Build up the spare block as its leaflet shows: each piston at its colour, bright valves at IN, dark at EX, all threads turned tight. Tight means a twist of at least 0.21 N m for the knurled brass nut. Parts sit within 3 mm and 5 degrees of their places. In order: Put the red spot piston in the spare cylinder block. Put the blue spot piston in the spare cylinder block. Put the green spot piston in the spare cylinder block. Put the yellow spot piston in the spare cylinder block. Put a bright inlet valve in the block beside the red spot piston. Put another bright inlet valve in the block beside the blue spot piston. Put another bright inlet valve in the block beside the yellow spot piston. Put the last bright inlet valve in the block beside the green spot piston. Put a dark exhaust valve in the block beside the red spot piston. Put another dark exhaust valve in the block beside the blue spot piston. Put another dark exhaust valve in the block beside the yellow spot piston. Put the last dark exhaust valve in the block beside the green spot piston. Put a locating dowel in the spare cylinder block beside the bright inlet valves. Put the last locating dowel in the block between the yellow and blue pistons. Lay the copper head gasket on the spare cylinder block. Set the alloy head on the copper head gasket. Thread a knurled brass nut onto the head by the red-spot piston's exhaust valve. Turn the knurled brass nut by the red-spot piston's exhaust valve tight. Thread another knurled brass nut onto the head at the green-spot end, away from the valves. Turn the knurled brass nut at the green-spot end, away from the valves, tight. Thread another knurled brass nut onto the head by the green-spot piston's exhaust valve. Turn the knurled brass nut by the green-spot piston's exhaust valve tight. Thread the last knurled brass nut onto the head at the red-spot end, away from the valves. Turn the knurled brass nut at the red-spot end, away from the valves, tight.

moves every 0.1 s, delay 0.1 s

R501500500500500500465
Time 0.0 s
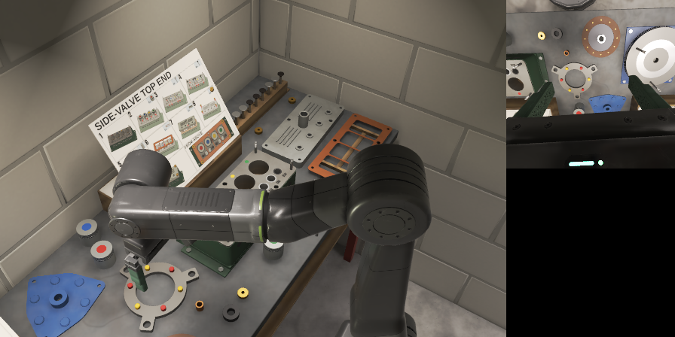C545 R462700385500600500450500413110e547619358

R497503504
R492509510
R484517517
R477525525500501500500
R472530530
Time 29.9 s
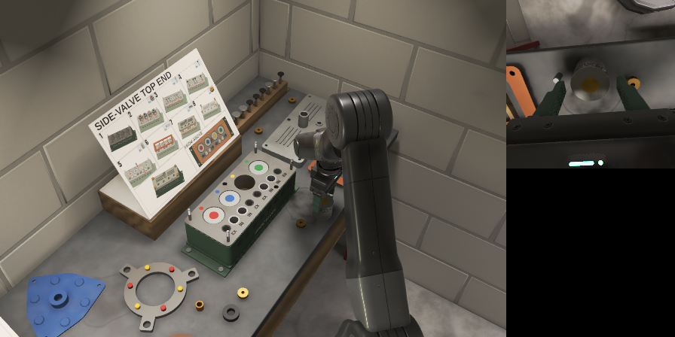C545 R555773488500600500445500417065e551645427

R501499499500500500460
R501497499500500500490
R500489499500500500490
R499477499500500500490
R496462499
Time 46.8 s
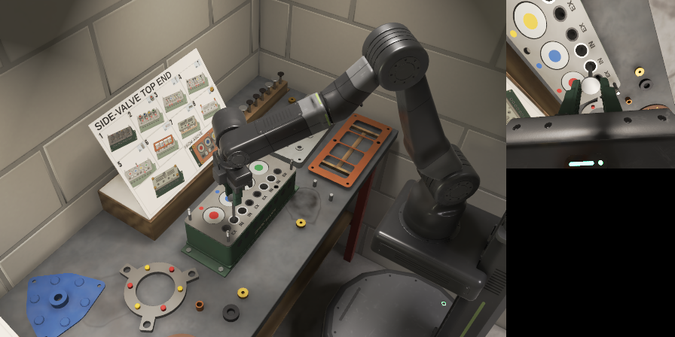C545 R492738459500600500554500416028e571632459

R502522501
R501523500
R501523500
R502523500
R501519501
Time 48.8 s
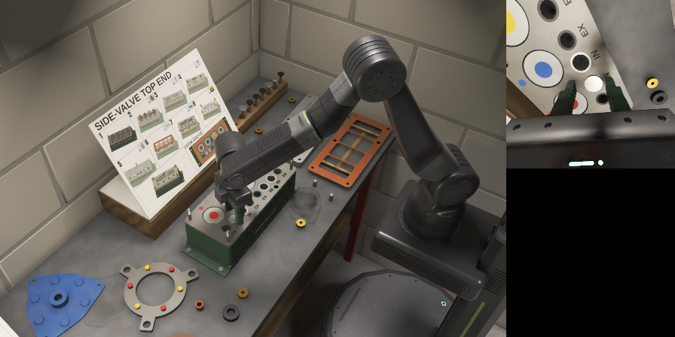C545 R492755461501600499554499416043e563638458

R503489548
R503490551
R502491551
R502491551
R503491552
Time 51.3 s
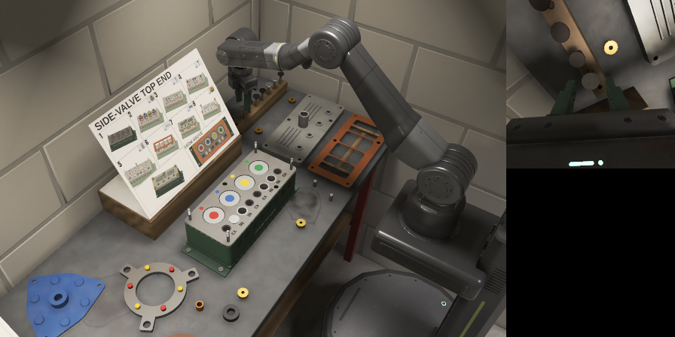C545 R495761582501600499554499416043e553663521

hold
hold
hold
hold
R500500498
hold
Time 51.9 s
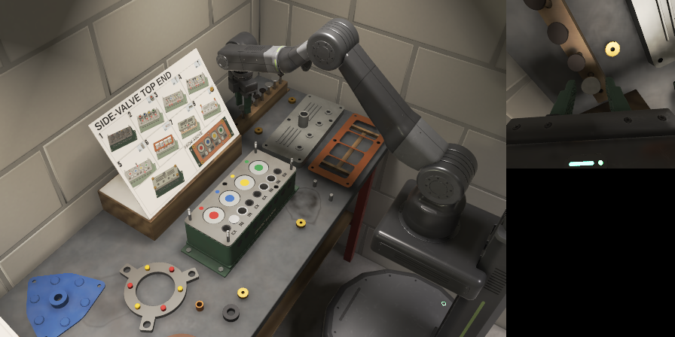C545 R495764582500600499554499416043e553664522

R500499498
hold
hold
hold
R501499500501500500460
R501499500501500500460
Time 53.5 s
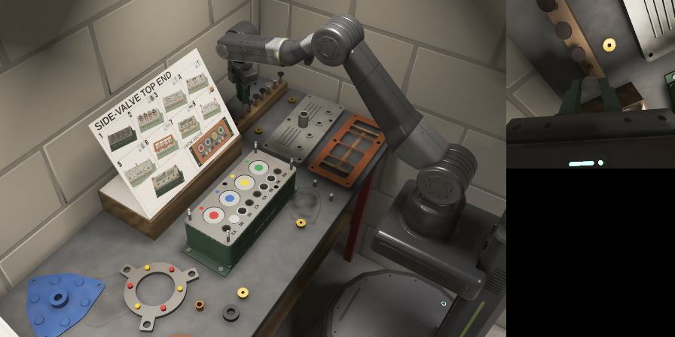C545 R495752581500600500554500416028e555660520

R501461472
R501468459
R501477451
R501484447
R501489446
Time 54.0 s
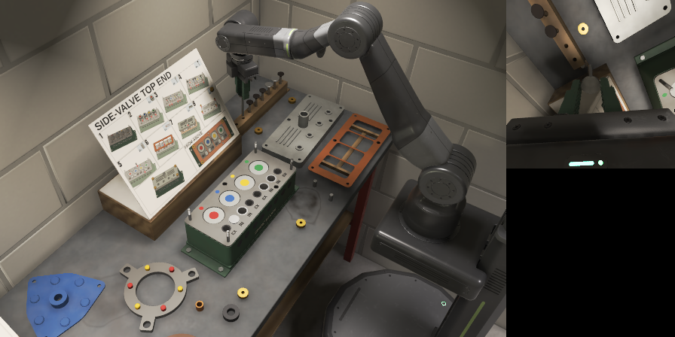C545 R495735561500600500554500416028e562646507

R502492446
R502494445
R502496445
R501496445
R502496445
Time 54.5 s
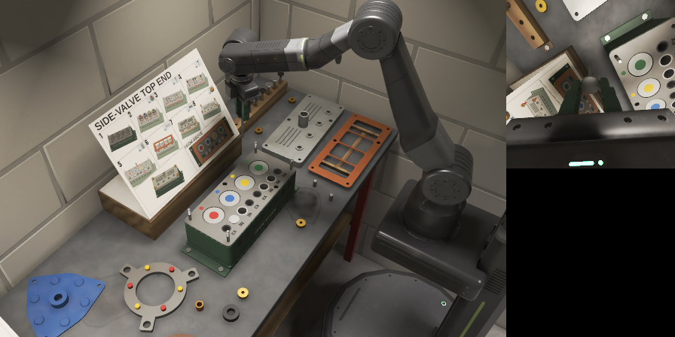C545 R496732531500600500554500416028e569636491

R502496445
R502497446
R502497446
R502496446
R501496445
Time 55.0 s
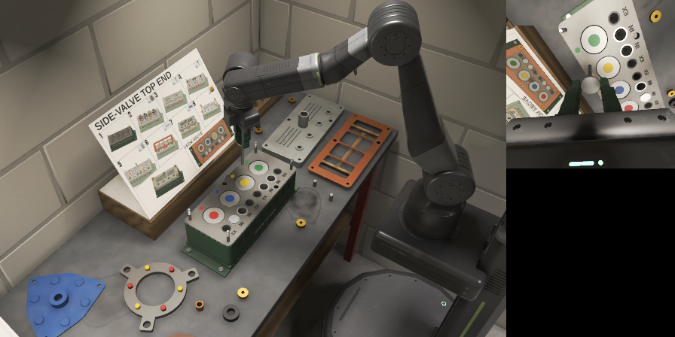C545 R496731500500600500554500416028e575630477

R501497445
R502499447
R503503449
R502508458
R501513474
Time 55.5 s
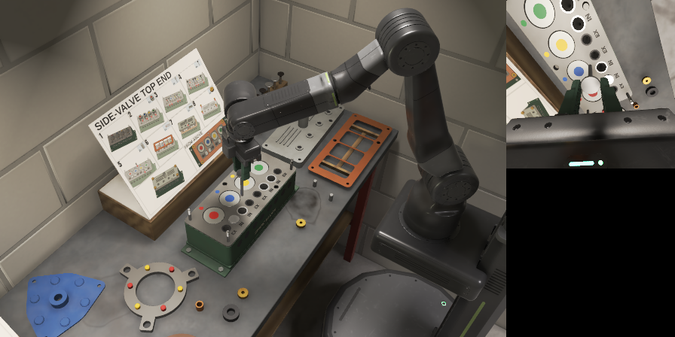C545 R497731471500600500554500416028e578628465

R501512488
hold
hold
hold
hold
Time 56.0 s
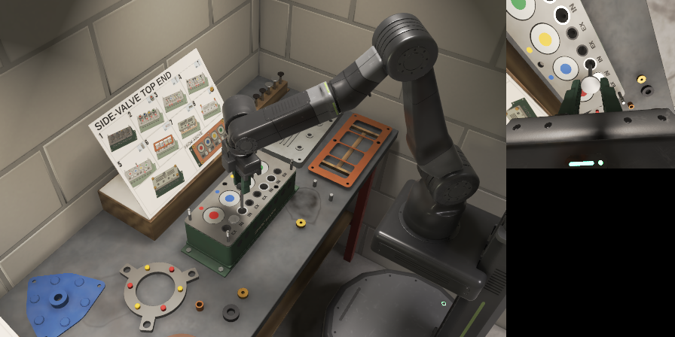C545 R497735466500600500554500416028e577629462

hold
hold
R502499502
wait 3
R501507500
R501515500
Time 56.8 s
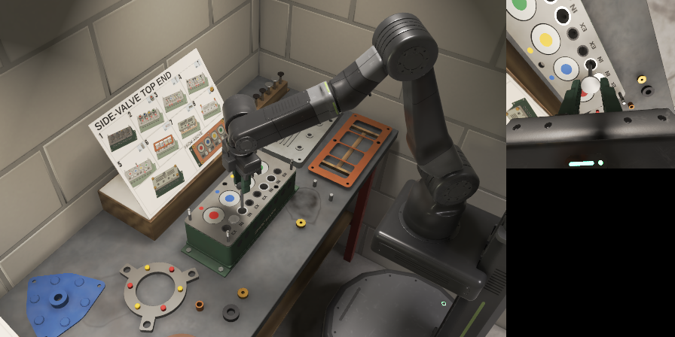C545 R497735467500600500554500416028e577629463

R501520500
R501522500
R502523500
R502523500
R501523501
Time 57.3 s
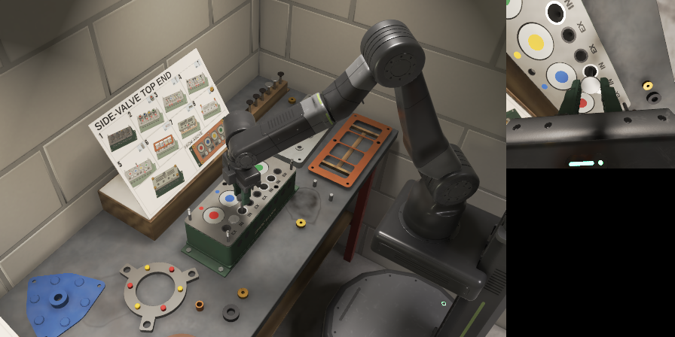C545 R497747466500600500554500416028e571632462

R501522501
R501519500
R502515500
R502508501
R501501501
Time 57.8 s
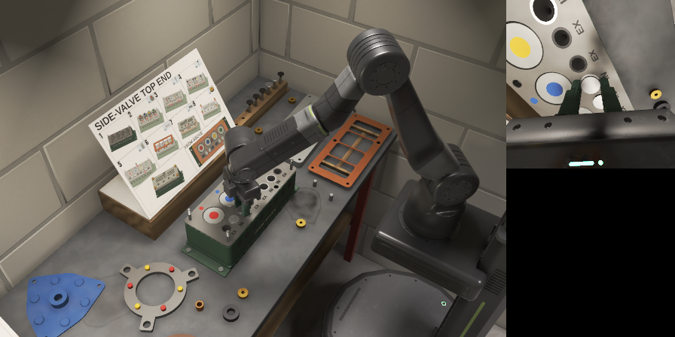C545 R497758466500600500554500416028e565636461

hold
hold
R501499500500500500515
hold
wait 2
R501498500
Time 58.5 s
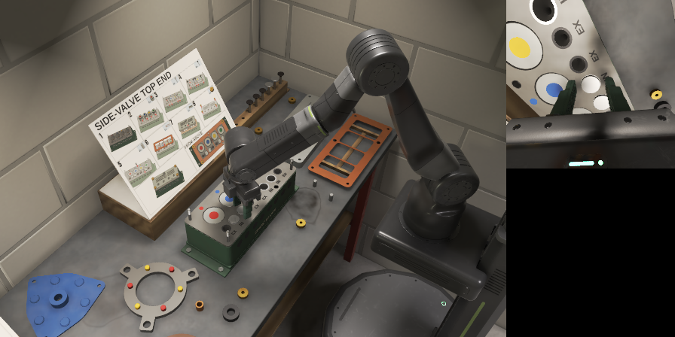C545 R497758466500600500554500416043e565637461

R501489501
R502479504
R504471515
R505468527
R507473539
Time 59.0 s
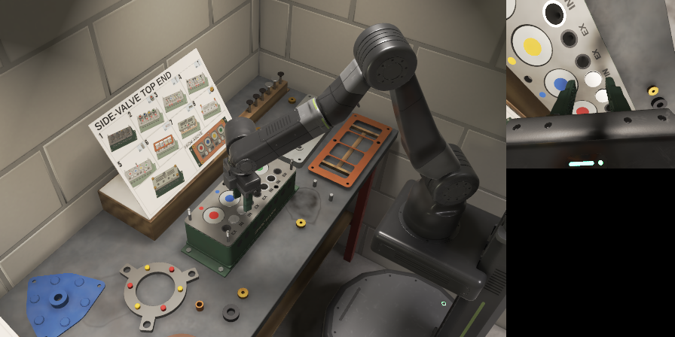C545 R497751469500600500554500416043e569633463

R508482547
R508489551
R508494552
R509498553
R509500553
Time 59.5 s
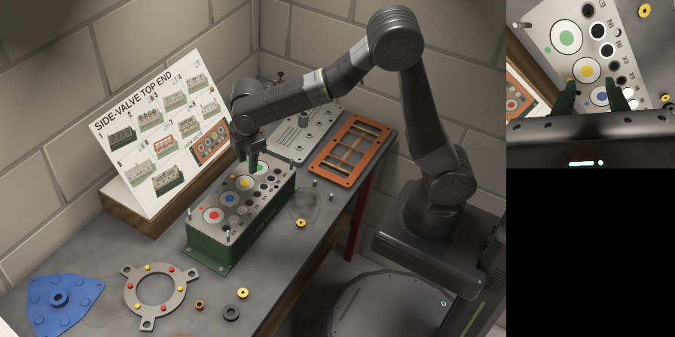C545 R500741494500600499554499416043e574630474

R508501552
R508502552
R508503552
R509503552
R509502552
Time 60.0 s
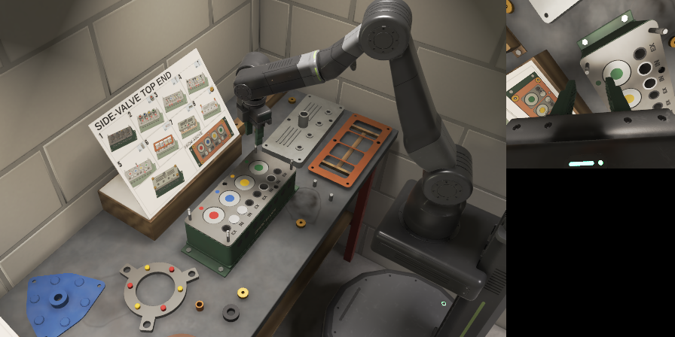C545 R504743524500600499554499416043e572633487

R509502552
R508502552
R508502551
R508502551
R508502552
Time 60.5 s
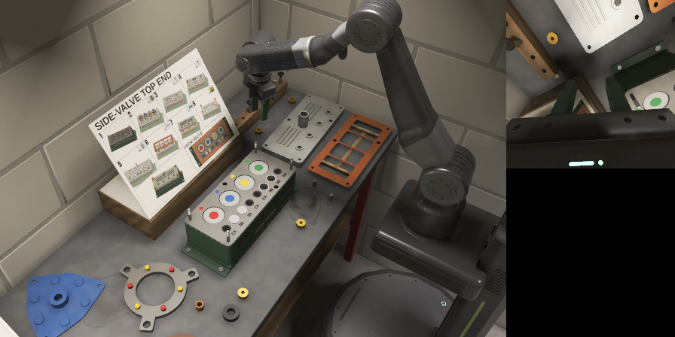C545 R508744553500600499554499416043e569638501

R508503552
R508502552
R508502551
R508503551
R508505551
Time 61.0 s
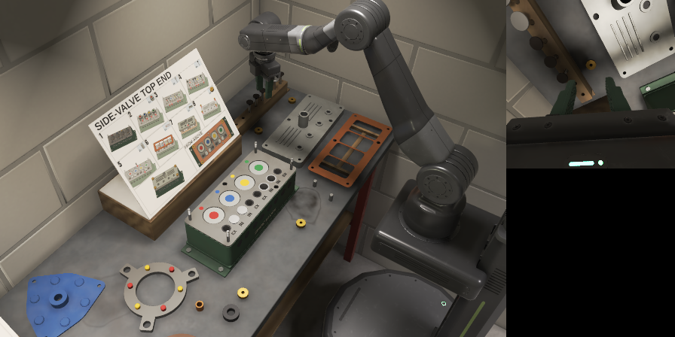C545 R512746582500600499554499416043e567648518

R508508551
R507513549
R507518545
R505523533
R503527519
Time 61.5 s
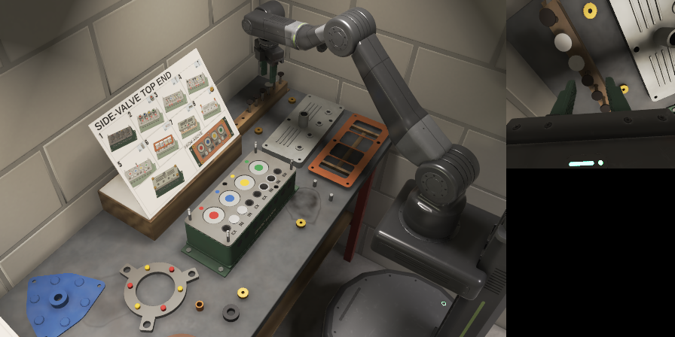C545 R516752610500600499554499416043e564665536

R501525507
R501519501
R501509499
hold
R500499499
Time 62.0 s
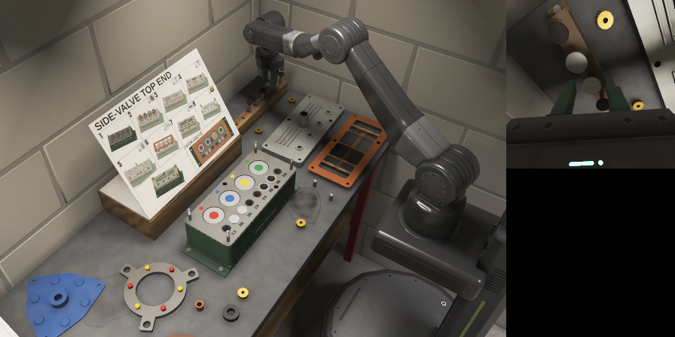C545 R517764615500600499554499416043e562673541

hold
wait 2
R500498498
R500498497
hold
hold
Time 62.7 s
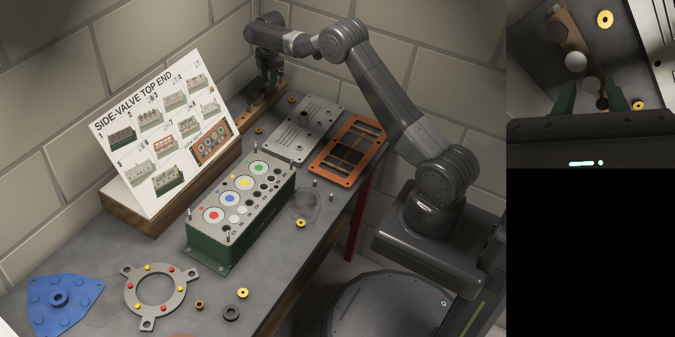C545 R517764615500600500554500416043e562673540

hold
R500500499500500500460
R500499499500500500460
R500499499500500500460
hold
R501499499501500500460
hold
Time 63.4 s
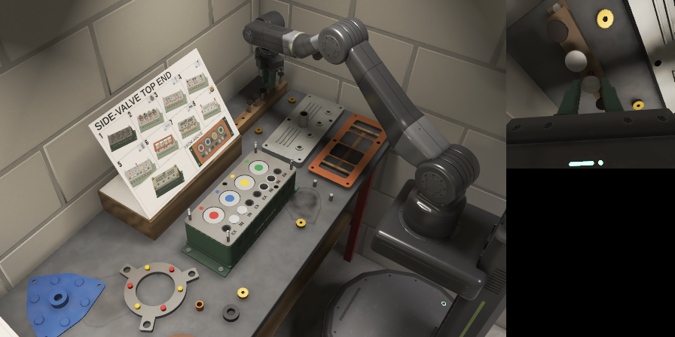C545 R517764615500600499554499416028e562673540

R501494498
R500485498
R500476499
R501470499
R504470492
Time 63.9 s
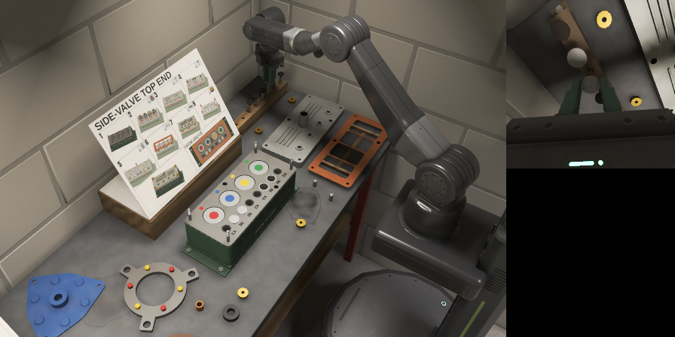C545 R517758615500600500554500416028e563670539

R509476480
R514481467
R519485458
R521487453
R522489452
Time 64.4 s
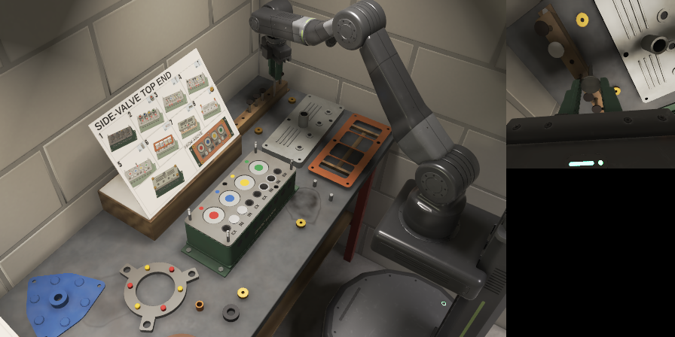C545 R522746602500600501554501416028e570654529

R522489452499500500500
R521488452
R519488451
R517489450
R513490450
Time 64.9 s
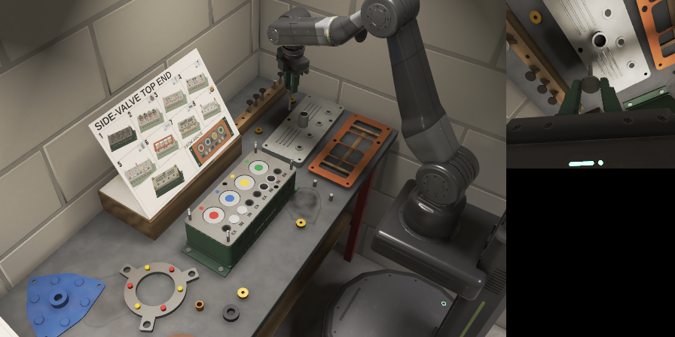C545 R534740576500600500554500416028e582635511

R509491449
R504491448
R500491447
R495493448
R491494449
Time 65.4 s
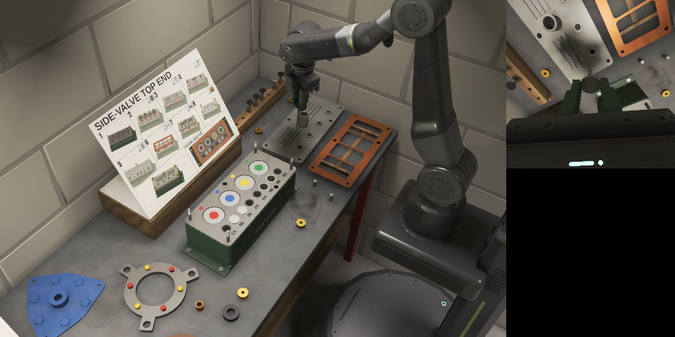C545 R538736548500600500554500416028e592625493

R486495450
R482496451
R478496452
R476497453
R474497454
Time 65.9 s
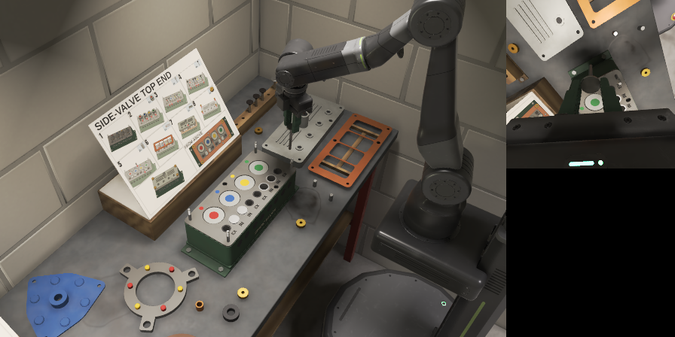C545 R529733520500600500554500416028e595622481

R474498455
R475499456
R475499457
R479502464
R487506476
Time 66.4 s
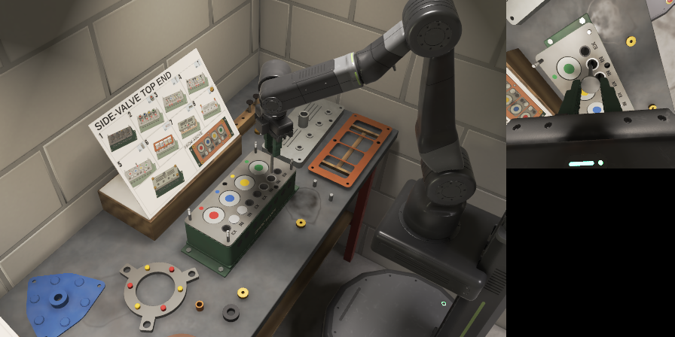C545 R515733495500600500554500416028e590623473

R494506488
R498503496
hold
hold
hold
hold
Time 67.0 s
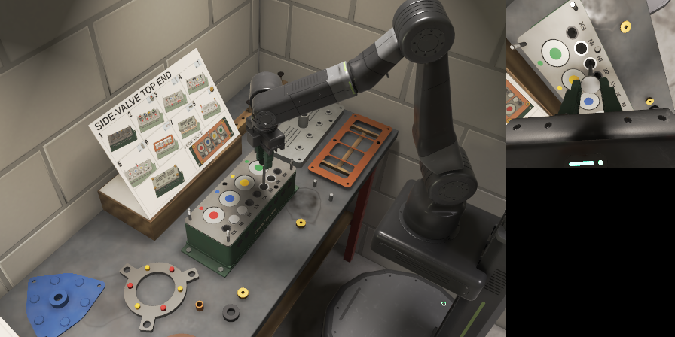C545 R511735488500600500554500416028e586624471

R502500501
R502500502
hold
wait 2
R501506500
R501514499
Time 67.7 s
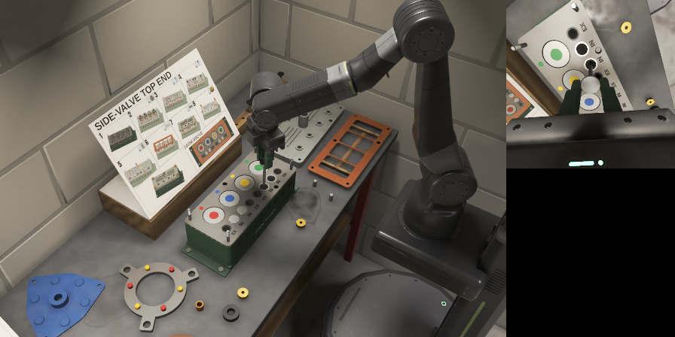C545 R511735489500600500554500416028e586624471

R501520499
R500522500
R501523501
R501523500
R501523500
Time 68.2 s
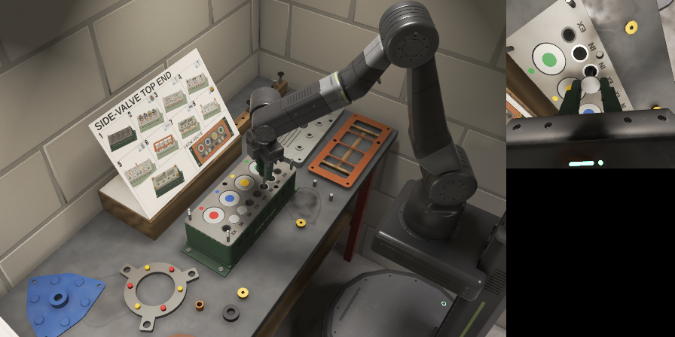C545 R511747489500600500554500416028e580627471

R501523500
R501520500
R501515500
R501507500
hold
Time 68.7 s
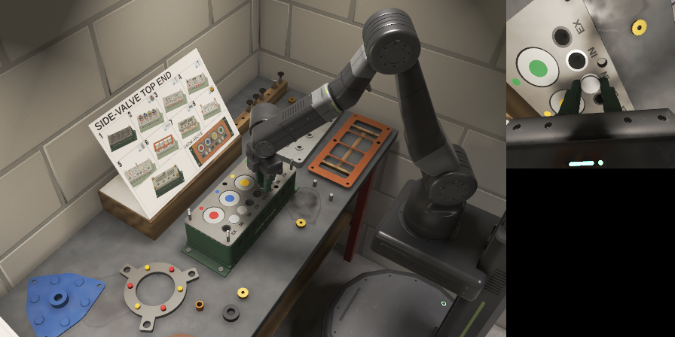C545 R511758488500600500554500416028e572631471

hold
R502499500500500500515
hold
hold
hold
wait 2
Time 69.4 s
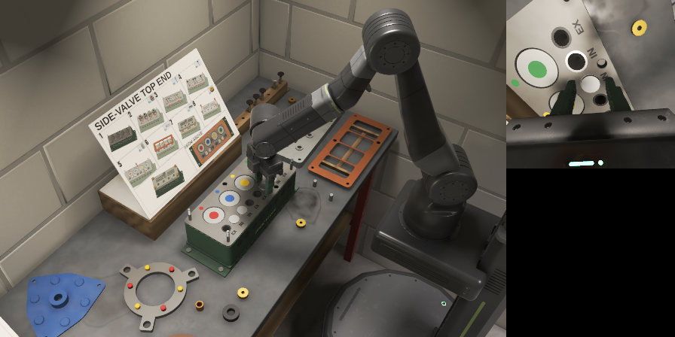C545 R511758488500600500554500416043e572631471

R501498501
R501489502
R501479505
R502471516
R504469529
R505476542
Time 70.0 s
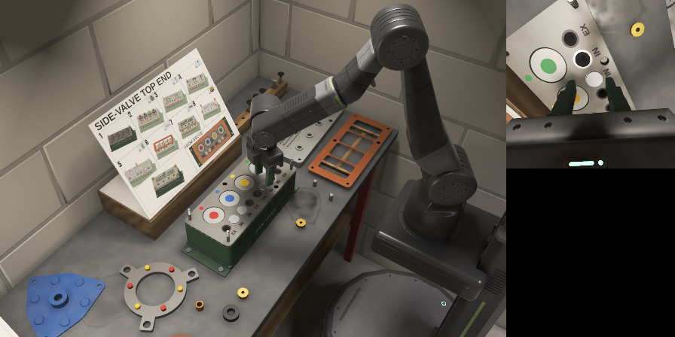C545 R511750492500600500554500416043e577629473

R505486550
R506494554
R506499555
R505503555
R506505554
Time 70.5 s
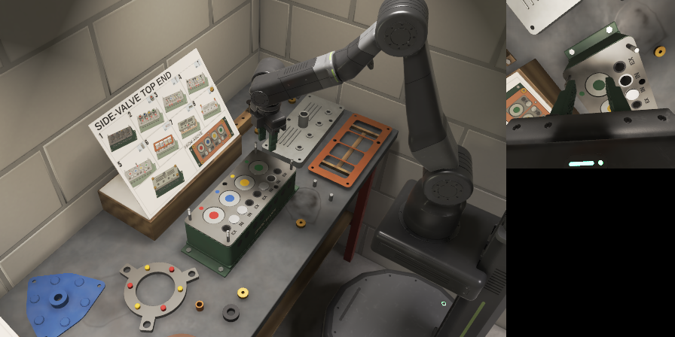C545 R514743519500600499554499416043e579629484

R506505554
R506506554
R506506554
R505506553
R505506553
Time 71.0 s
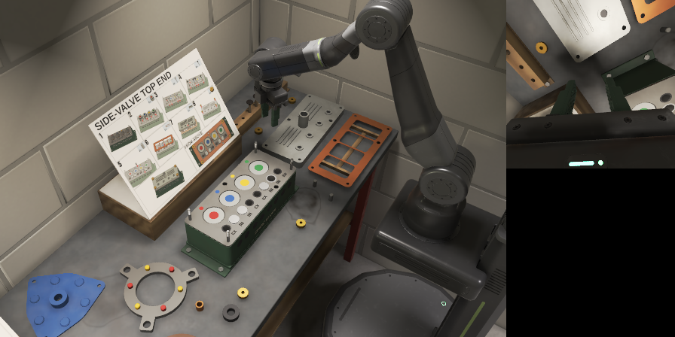C545 R516747549500600499554499416043e574635499

R505506554
R506506554
R506506553
R506505553
R505505553
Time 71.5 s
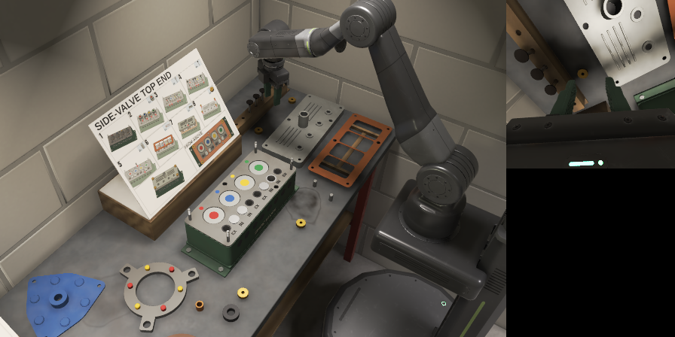C545 R519751579500600499554499416043e569645517

R505506553
R505507553
R505507554
R505507551
R504511541
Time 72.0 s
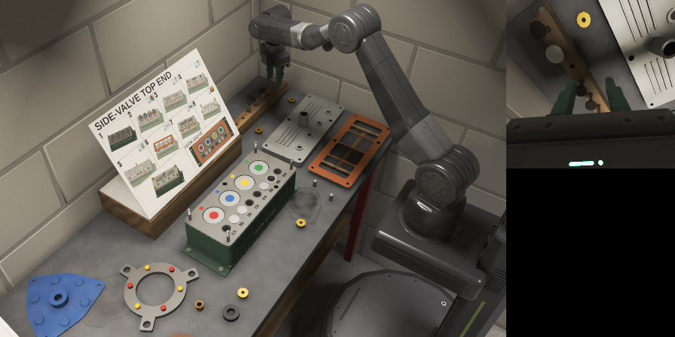C545 R521754609500600499554499416043e567662536

R503515529
R502517515
R501516504
R500510499
hold
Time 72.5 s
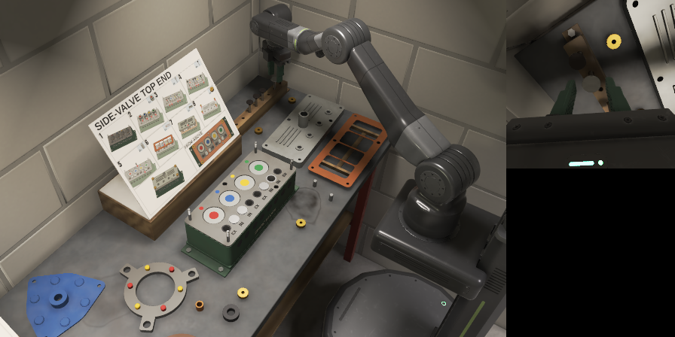C545 R523763623500600499554499416043e565677545

hold
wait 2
R500499498
R499499497
hold
R500498498
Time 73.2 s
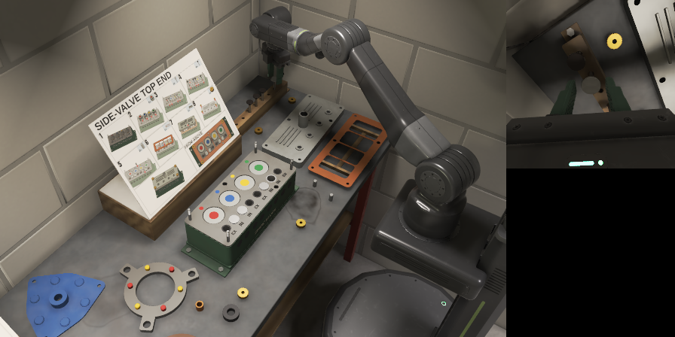C545 R522764623500600500554500416043e565677545

hold
hold
R500499498500499500460
R500499498500499500460
R500499499500500500460
